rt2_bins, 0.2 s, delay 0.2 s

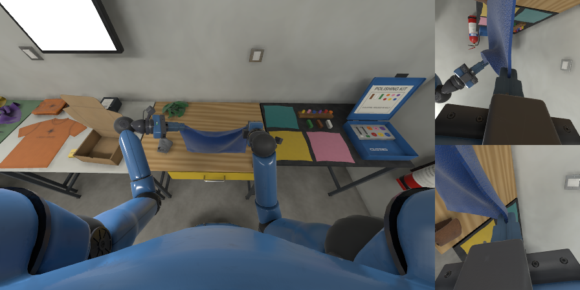R 540 -147 1153, 82 -1 -57, 57 0 82, 4. L 548 167 1150, 28 -89 -35, 96 24 16, 3. Base. Head 0 56. Camera 102 0 1662, 56 0 -83, 0 -100 0

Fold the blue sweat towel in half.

0 128 128 128 128 128 128 240 128 128 128 128 128 128 255 128 128 128 128 128
